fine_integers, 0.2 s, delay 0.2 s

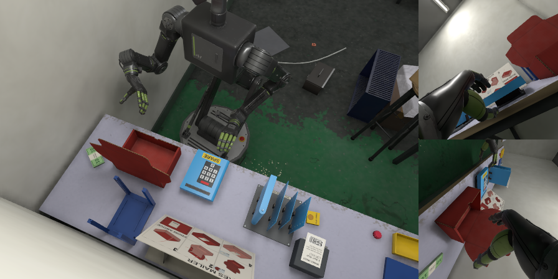R 448 -168 197, 87 12 -48, -14 99 0, 96, tips 15 -12 123, 21 106 124, 4 106 125, -13 107 122, -28 104 102. L 326 239 44, 90 21 -37, -36 -9 -93, 52, tips 15 -13 125, 21 -80 125, 4 -81 125, -12 -81 122, -27 -83 110. Base. Camera 844 524 1280, -38 -26 -89, -58 82 1
44848,-16798,19706,-1434,20701,896,9600,1495,-1204,12306,2110,10566,12424,396,10634,12532,-1253,10669,12162,-2814,10437,10222,32591,23861,4391,-16165,12722,-8668,5198,1501,-1345,12453,2099,-8027,12521,408,-8059,12510,-1243,-8120,12173,-2748,-8285,10953,0,0,0

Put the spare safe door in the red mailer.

44835,-16522,19765,-1446,20704,865,9600,1492,-1200,12307,2112,10562,12425,393,10631,12533,-1256,10666,12164,-2815,10434,10224,32580,24087,4322,-16179,12729,-8686,5184,1524,-1363,12464,2096,-8009,12532,409,-8049,12478,-1246,-8118,12171,-2736,-8273,10954,102,-923,-53
